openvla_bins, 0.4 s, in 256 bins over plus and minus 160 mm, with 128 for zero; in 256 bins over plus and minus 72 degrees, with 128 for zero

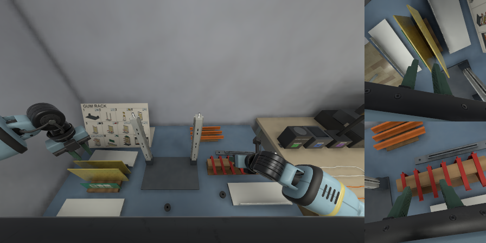R 266 180 583, -2 21 98, 100 4 1, 56. L -412 139 511, 1 74 67, 69 -49 53, 28. Base. Head 0 43. Camera 708, 0 -73 -69

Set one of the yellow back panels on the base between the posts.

131 128 128 128 128 128 129 122 142 132 131 108 109 64 128 128 128 128 128
